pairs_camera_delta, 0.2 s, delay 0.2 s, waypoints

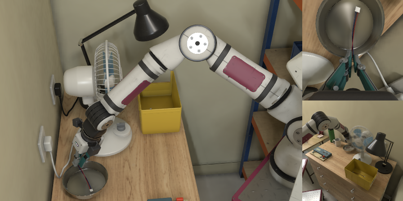R -243 202 1386, -38 64 66, -73 23 -64, 4. Camera 1105, -1 -77 -63

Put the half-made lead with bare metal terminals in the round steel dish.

position x=+2 y=+5 z=+3 rotation rx=+0.7 ry=-1.4 rz=-0.8 grip=-4
